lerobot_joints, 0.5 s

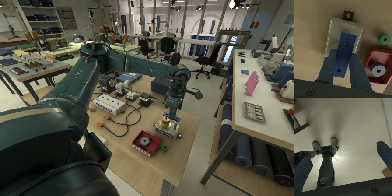R joints -26 120 24 118 -68 74 -142, 378 -332 181, 0 0 -100, 0 -100 0, 110. L joints 106 47 -112 99 -80 79 149, 472 236 120, -1 1 -100, -98 -18 1, 23. Torso joints 435. Base. Head 42 35. Camera 95 59 500, 61 55 -57, 67 -74 0
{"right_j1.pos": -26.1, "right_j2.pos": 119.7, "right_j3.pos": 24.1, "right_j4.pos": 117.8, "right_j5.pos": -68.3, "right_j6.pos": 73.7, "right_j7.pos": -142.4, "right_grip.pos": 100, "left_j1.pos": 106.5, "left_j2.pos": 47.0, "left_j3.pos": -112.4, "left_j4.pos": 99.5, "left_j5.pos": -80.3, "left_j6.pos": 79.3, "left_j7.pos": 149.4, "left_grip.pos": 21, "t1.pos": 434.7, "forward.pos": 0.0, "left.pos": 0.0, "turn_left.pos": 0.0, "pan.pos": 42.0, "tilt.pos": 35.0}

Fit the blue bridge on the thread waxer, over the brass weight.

{"right_j1.pos": -26.1, "right_j2.pos": 119.7, "right_j3.pos": 24.1, "right_j4.pos": 117.8, "right_j5.pos": -68.3, "right_j6.pos": 73.7, "right_j7.pos": -142.5, "right_grip.pos": 100, "left_j1.pos": 104.9, "left_j2.pos": 46.8, "left_j3.pos": -112.9, "left_j4.pos": 99.5, "left_j5.pos": -81.4, "left_j6.pos": 77.7, "left_j7.pos": 149.7, "left_grip.pos": 0, "t1.pos": 434.5, "forward.pos": 0.0, "left.pos": -0.1, "turn_left.pos": 0.0, "pan.pos": 42.0, "tilt.pos": 35.0}
